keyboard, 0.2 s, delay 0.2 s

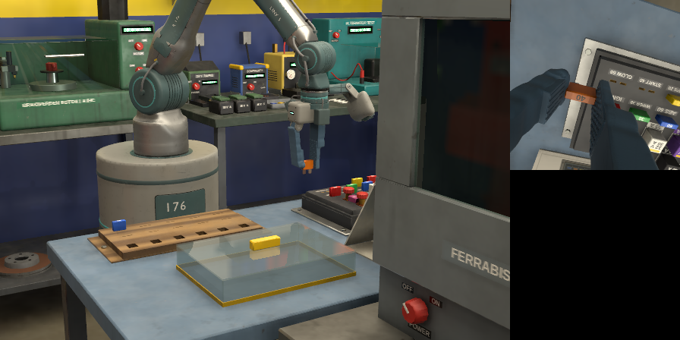R 135 377 1615, -1 100 0, 88 1 48, 28. Base. Camera 499, 0 24 97, 100 0 0

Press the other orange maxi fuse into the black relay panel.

> d26 f20 w13 x28
